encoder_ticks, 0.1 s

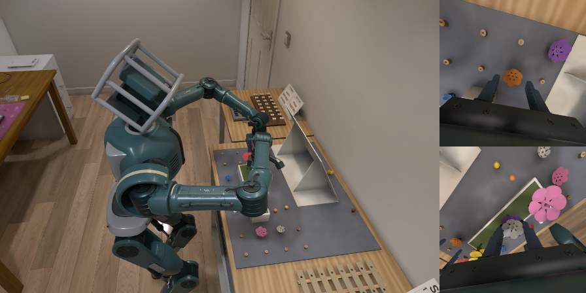R joints 98 18 -99 93 -82 84 -77, 453 -29 140, 0 0 -100, -50 -87 0, 41. L joints 91 40 -104 86 -88 76 -44, 519 216 59, 0 0 -100, 100 0 0, 55. Torso joints 383. Base. Camera 174 -807 1000, 12 76 -64, 99 -14 2
3166,2258,927,3101,1111,3002,1171,41,3083,2499,861,3024,1044,2917,1543,55,383,0,0,2048

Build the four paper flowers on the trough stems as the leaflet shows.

3166,2258,927,3101,1111,3001,1171,39,3079,2498,860,3022,1042,2914,1543,55,383,0,0,2048
